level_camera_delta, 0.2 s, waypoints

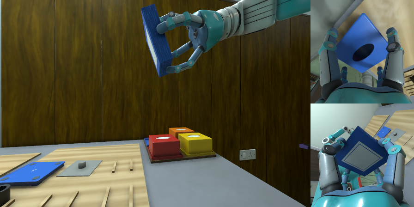R 18 -127 267, -94 33 1, 33 94 -10, 97, tips 0 -56 125, 54 0 124, 0 54 124, -55 0 124. L -704 158 111, 0 100 1, -30 -1 95, 126, tips 0 73 123, 72 0 123, 0 -73 123, -73 0 123. Base. Head 0 0. Camera 243, 0 0 100, 100 0 0

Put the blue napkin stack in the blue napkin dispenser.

R500500500500500501485t500507501i484501500m500483500r514501500 L500511500500500499499t500500500i500500500m500500500r500500500 B499500500
